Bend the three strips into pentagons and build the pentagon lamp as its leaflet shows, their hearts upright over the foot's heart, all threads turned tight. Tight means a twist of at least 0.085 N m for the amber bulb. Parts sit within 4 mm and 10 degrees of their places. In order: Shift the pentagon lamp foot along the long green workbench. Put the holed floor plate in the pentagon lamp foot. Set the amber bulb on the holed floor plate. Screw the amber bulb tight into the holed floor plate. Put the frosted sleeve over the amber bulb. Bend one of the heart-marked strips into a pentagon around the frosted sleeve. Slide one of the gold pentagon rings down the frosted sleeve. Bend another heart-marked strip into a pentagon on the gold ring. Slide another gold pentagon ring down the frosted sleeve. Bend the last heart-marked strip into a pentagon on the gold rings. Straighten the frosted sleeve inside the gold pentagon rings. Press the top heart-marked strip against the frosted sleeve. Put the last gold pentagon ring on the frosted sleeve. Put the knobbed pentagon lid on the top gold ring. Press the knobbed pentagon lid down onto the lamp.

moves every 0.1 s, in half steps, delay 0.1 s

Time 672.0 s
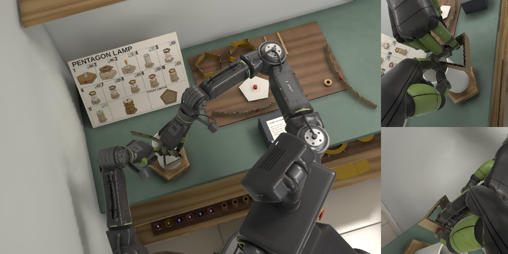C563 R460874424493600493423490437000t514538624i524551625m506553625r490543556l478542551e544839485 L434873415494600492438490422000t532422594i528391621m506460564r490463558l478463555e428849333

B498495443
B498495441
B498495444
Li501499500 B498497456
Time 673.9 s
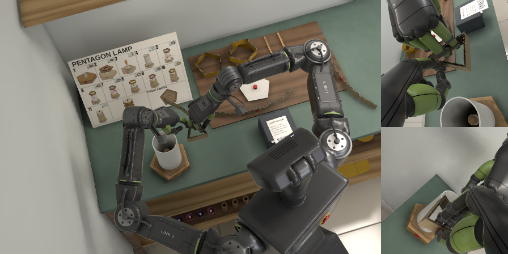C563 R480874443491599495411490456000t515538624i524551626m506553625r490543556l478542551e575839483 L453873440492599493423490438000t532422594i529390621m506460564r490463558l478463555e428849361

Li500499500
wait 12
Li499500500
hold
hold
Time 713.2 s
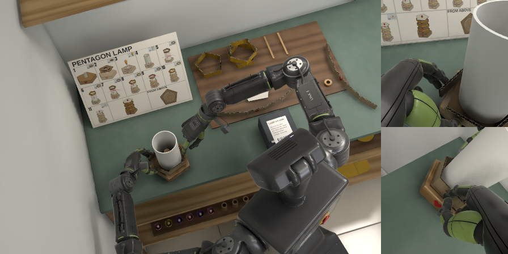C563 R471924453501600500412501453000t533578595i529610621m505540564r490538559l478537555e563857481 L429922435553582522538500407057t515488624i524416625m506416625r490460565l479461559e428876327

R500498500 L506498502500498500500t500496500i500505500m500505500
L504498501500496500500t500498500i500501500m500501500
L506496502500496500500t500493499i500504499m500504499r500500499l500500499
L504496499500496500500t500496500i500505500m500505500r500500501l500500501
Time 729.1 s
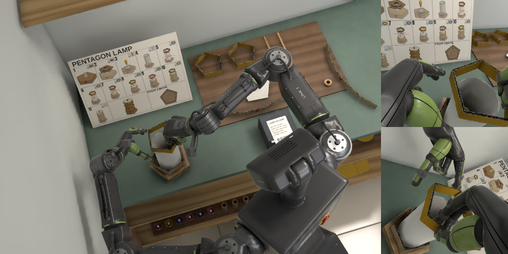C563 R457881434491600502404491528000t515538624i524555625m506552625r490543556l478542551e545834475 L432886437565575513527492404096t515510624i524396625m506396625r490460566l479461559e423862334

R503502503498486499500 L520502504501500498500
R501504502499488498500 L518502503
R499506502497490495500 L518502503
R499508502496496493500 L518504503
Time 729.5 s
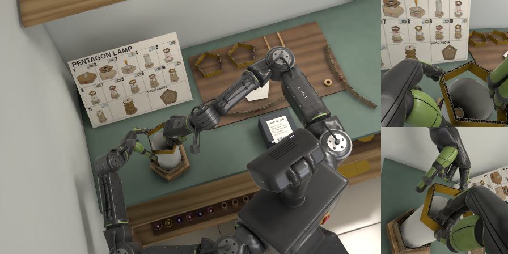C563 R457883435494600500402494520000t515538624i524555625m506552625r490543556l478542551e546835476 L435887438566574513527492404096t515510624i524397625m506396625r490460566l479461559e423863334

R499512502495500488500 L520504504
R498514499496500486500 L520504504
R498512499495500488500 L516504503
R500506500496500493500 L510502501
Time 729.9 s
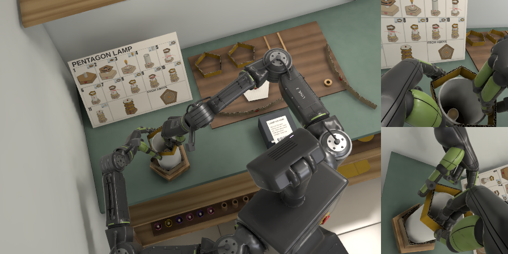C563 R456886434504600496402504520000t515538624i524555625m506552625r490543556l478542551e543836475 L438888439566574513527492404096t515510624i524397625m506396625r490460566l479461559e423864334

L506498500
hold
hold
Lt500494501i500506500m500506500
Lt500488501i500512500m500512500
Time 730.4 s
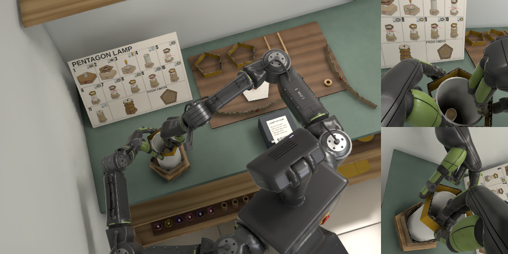C563 R456886434504600496402505520000t515538624i524555625m506552625r490543556l478542551e543836474 L438888439566574513527492404096t515510624i524397625m506396625r490460566l479461559e423864334

Lt500490501i500510500m500512500
Lt501499501i500501501m500499500
Lt501497502r500500499l500500499
Rt500509497i500498499 Lt501497502i500501501r500500498l500500498
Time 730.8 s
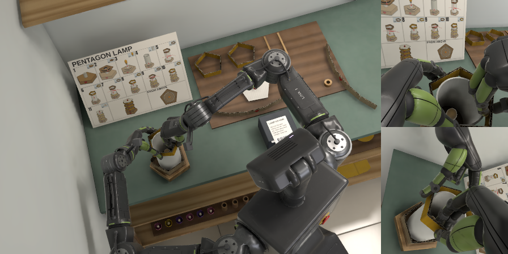C563 R456886434504600496402505520000t515538624i524555625m506552625r490543556l478542551e543836474 L438888439566574513527492404091t515507624i524399625m506403625r490460566l479461559e423864334

Lt500499500i500504501m500499500
Lt500499500i500503500m500501500r500499498
Ll500500499
Rt500506498m500497499
R504498501t500502500i500499500m500499500 Li500503501r500500499
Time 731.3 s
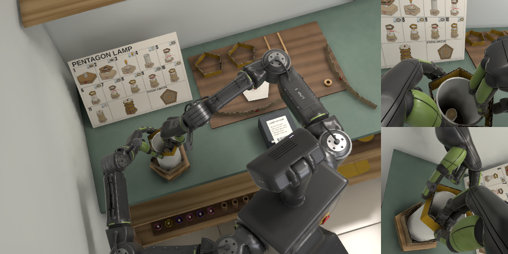C563 R456886434504600496402505520000t516538624i524555625m506552625r490543556l478542551e543836474 L438888439566574513528492404090t515505625i524399625m506402625r490459563l479461557e423864334

Rt500499500i500501500m500501500
Rt500497500i500503500m500503500
Rt500496500i500505500m500504500
Ri500503500m500504500
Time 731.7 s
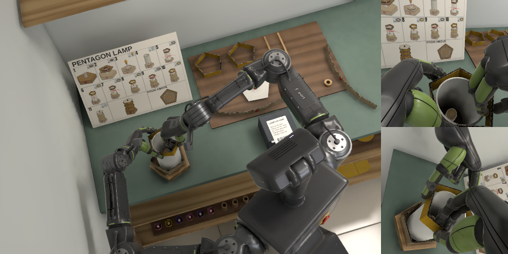C563 R456886435504600496402505520006t516535625i524558625m506555625r490543556l478542551e543836475 L438888439566574513527492404089t515505625i524400625m506402625r490459562l479461557e423864334

Rt500498500i500501500 Lt500498500m500501500
Rm500504500r500498503l500499503
Ri500500501r500498506
Rr500500505l501497504 Lt500497501i500503500m500501500
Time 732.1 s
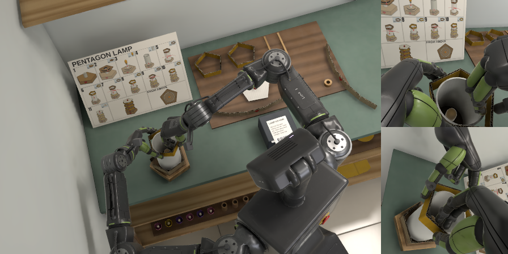C563 R456886435504600496402505520011t516533625i524559625m506559625r490541559l478541553e543836475 L438888439566574513527492404089t515505624i524400625m506403625r490459562l479461557e423864334

R505494497t499495499i500506500m500506500r500500503l501499504
R507474498t499494500i499507500m500506500r500500502l500499504 L504500499502500507500
R514454496r500500502 L506502500504500514500
R535450487i500503500r500500502l500500502e520466504 L507502498505500518500
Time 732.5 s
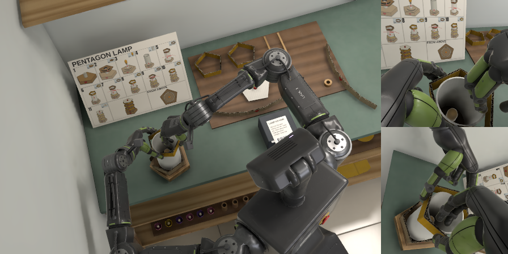C563 R457881434504600496402505520022t515528624i523566625m506565625r490541563l478539558e544833475 L438889439562577514528495404089t515505625i524401625m506403625r490459562l479461557e423864333

R553458482m500501500r500500502l501500502 L507502498506500516500
R539472487 L507500498505500510500
R516490494r500499501 L504500499
Rr500499501
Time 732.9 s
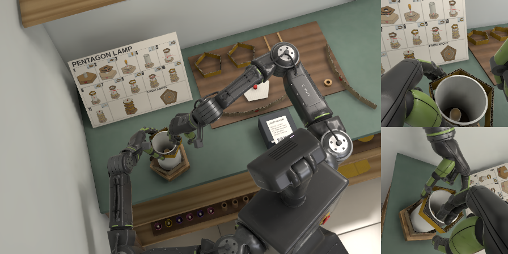C563 R465875431504600496402504520024t515527625i524566625m506566625r490541565l479539560e548829476 L439890438555582516528500404088t515505625i524401625m506403625r490459562l479461557e423863331

Rr500499501
hold
hold
L504496499
R503496497 L504496499
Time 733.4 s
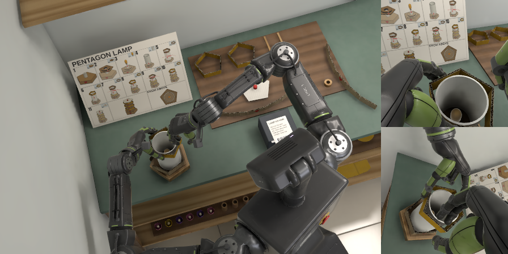C563 R464876432504600496402505520024t515527625i524566625m506566625r490540566l479539560e548829476 L439890439556581516528500404088t515505625i524401625m506403625r490459562l479461557e423863331

hold
hold
hold
L501508498501498496500
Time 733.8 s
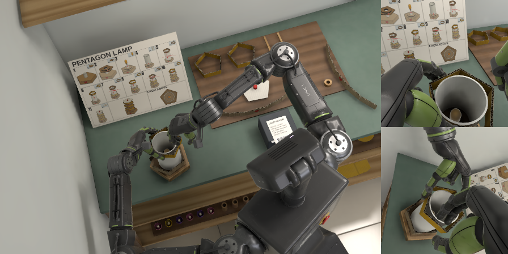C563 R464875431504600496402505520024t515527625i524566625m506566625r490540566l479539560e548829476 L439890439556581516528500404088t515505625i524401625m506403625r490459562l479461557e423863331

L499522498503496490500
L498540499
L500552500501500496500
L502558501501500498500
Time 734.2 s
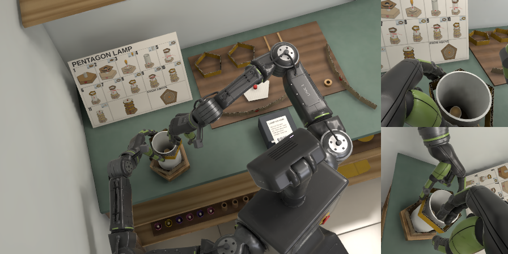C563 R464875431504600496402505520024t515527625i524566625m506566625r490540566l479539560e548829476 L438896438559579518529500404088t515505625i524401625m506403625r490459562l479461557e425868330

L502562501
L502562499e508522502
L502556499
L502542499
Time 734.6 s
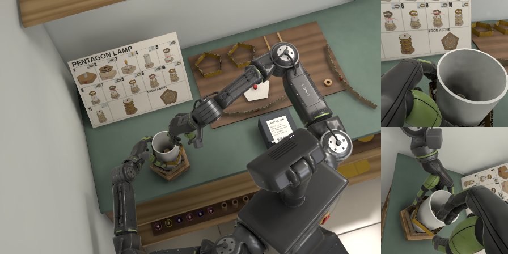C563 R464875431504600496402505520024t515527625i524566625m506566625r490540566l479539560e548829476 L438911438560578518529500404088t515505625i524401625m506403625r490459562l479461557e426873330

L502528501
hold
L502500501
hold
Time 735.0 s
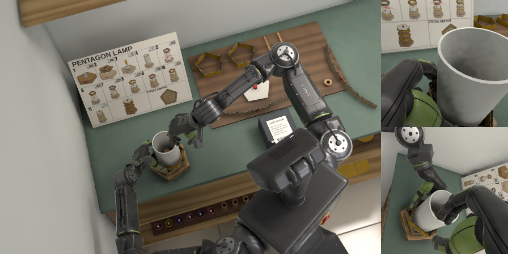C563 R464875431504600496402505520024t515527625i524566625m506566625r490540566l479539560e548829476 L438915439560578518529500404088t515505625i524401625m506403625r490459562l479461557e427875331

hold
Lt501499500i500502500
Lt499500500i500501500
Lt500502500i500498500m500498500
Lt500503499i500496500m500496500
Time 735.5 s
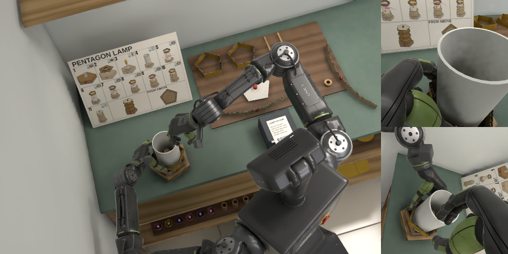C563 R464875431504600496402505520024t515527625i524566625m506566625r490540566l479539560e548829476 L438915439560578518529500404090t515507624i524400625m506403625r490459562l479461557e427875331

hold
Lt501500500i500498500m500496500r500500501l500500501
Lt500499500m500497500r500500502l500500502
hold
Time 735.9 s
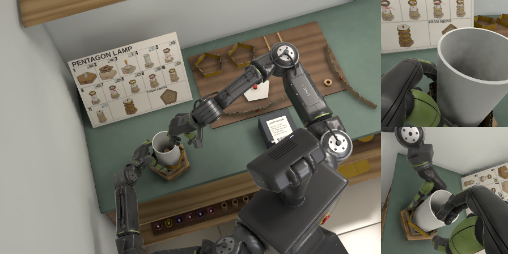C563 R464875431504600496402505520024t515527625i524566625m506566625r490540566l479539560e548829476 L438915439560578518529500404096t516508624i524397625m506398625r490459563l478461557e427875331

R522502511 L491490495t499502500r500500502
R555508531 L470476489m500499500l501500501
R584512546 L458460488r500501502
R595514551501500498500 L462448489
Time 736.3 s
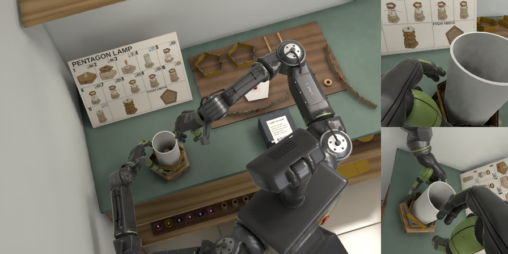C563 R474877437504600496402504520024t515527625i524566625m506566625r490540566l479539560e560831480 L432911437560578519530500404096t515510624i524397625m506397625r490460565l479461559e426873330

R595516553500500494500e601514519 L478432489
R593516552497500489500e599510511 L496412486
R593516551496498484500e595510503 L508398481499502502500
R593518551498498485500 L516398473497506503500
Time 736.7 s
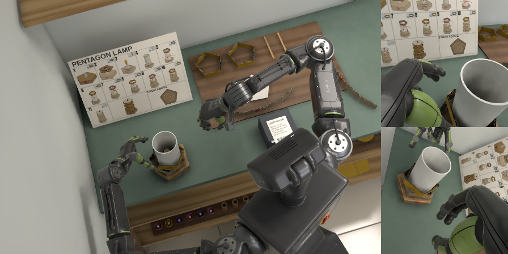C563 R495881449511599494403512520024t515527625i524566625m506566625r490540566l479539560e582834483 L430893434559578518529500404096t515510624i524397625m506397625r490460566l479461559e424866327

R593518552498506487500 L523404465495520509500
R593518552497516489500 L528416460490538518500e490452518
R593518552497528489500 L532428455489552524500e491448529
R593518552497542491500 L538440449490558528500
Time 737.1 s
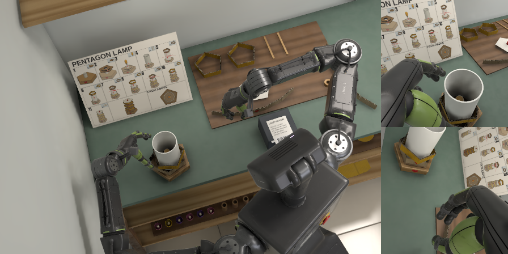C563 R516885460518598491407520531024t515527625i524566625m506566625r490540566l479539560e604838479 L435875425551586499505496400096t515510624i524397625m506397625r490460566l479461559e422855329

R593518552498552493500 L541452439493558529500
R595518553499558496500 L546462430495558530500
R595518551501560498500 L549472425499558531500
R595518551501560498500 L550484421502558530500
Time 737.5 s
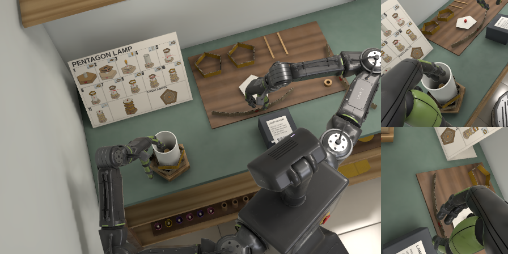C563 R539890473514597481432523570024t515527625i524566625m506566625r490540566l479539560e623842470 L445866407521595479460489409096t515510624i524397625m506397625r490460566l479461559e421849328

R595520551502560499500 L551494419504558528500e500486473
R593520551504560499500e536512469 L549506420506558529500e501492463
R594520549506560500500 L545520424510556528500
R596520549508560502500 L541536431514556525500
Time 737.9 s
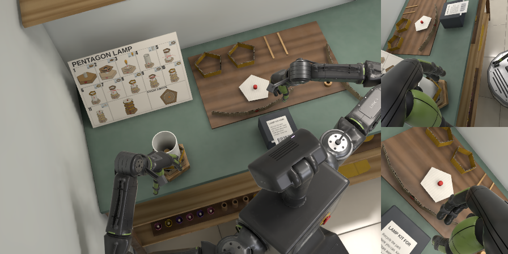C563 R556895483506598479465522591024t515527625i524566625m506566625r490540566l479539560e638846457 L453868393494598481433482428096t515510624i524397625m506397625r490460566l479461559e421848320

R597522547510560503500 L529534450509542517500
R592524548513560500500e534510449 L513516477504520507500
R592524548513560498500e527510458 L504504495
R590524549513560498500e520502468
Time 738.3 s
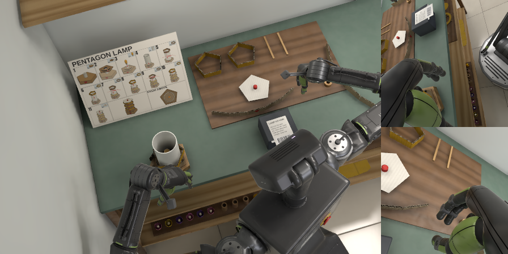C563 R577900494497599486509514599024t515527625i524566625m506566625r490540566l479539560e647848445 L456873387482598488422479442096t515510624i524397625m506397625r490460566l479461559e422849316

R590528548514562496500e510498480
R589530545514562494500e505502491
R588530547513560491500e499502502
R588534547509560492500
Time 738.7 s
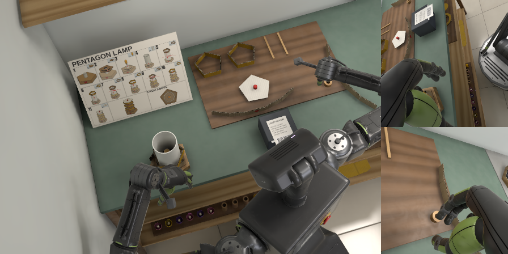C563 R597907506497600498553504584024t515527625i524566625m506566625r490540566l479539560e648848442 L456873387483598488422479442096t515510624i524397625m506397625r490460566l479461559e422850316

R584538546506560495500
R581542545503558497500
R566544538501552496500
R545544526501542498500
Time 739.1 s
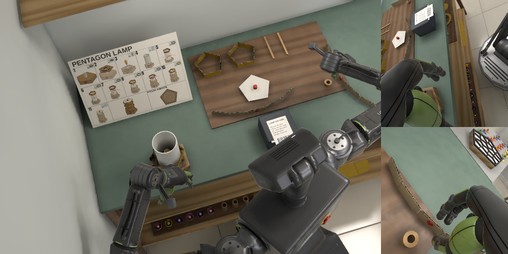C563 R614917516499600501584500554024t515527625i524566625m506566625r490540566l479539560e645847448 L456873387483598488422479442096t515510624i524397625m506397625r490460566l479461559e422849316

R525534514501528498500
R509514505501512498500
R501500498
hold
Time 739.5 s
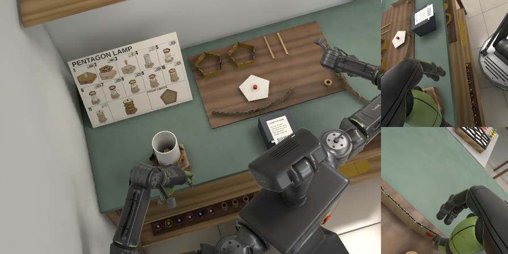C563 R618922518500600501590500543024t515527625i524566625m506566625r490540566l479539560e642847452 L456873387483598488422479442096t515510624i524397625m506397625r490460566l479461559e422849316

hold
hold
hold
R494498498 L494502498
hold
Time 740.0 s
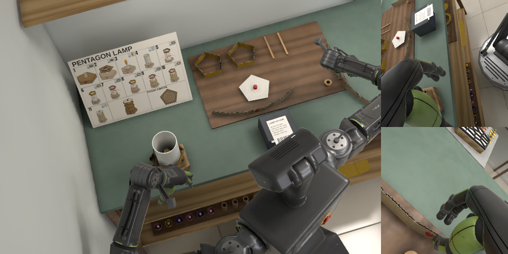C563 R617922518500600501590500543024t515527625i524566625m506566625r490540566l479539560e642847452 L456873387483598488422479442096t515510624i524397625m506397625r490460566l479461559e422850316

L497500497
hold
hold
R500518500499500502500
R498538501t500506500i500495500m500495500
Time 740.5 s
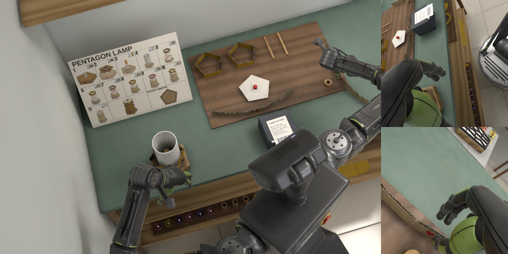C563 R617922518500600501590500543024t515527625i524566625m506566625r490540566l479539560e642847453 L456873387483598488422479442096t515510624i524397625m506397625r490460566l479461559e422850315

R498538499501500502500
R498526499t500506500i500495500m500495500
R501512498t500506500i500495500m500495500
Rt500505500i500495500m500495500
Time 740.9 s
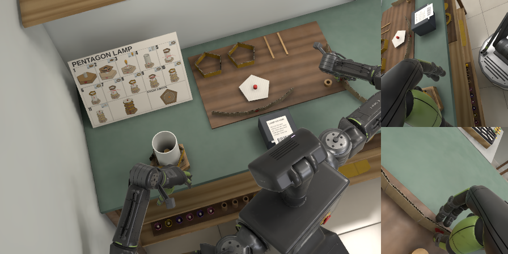C563 R617930518498600501590501543013t515533625i524561625m506561625r490540566l479539560e640847455 L456873387483598488422479442096t515510624i524397625m506397625r490460566l479461559e422850315

Rt500505500i500495500m500495500
Rt500505500i500495500m500495500
Rt500506500i500495500m500495500
Rt500501500i500494500m500495500
